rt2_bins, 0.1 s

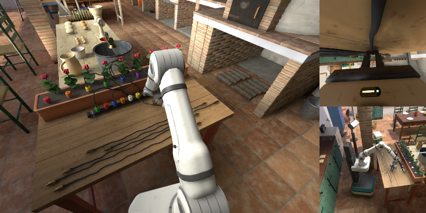R 565 -139 815, -32 -75 -57, 92 -39 1, 13. Base. Camera 2 131 1446, 68 -16 -71, -23 -97 0

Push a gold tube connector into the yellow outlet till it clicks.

0 128 128 129 129 128 128 255 128 128 128
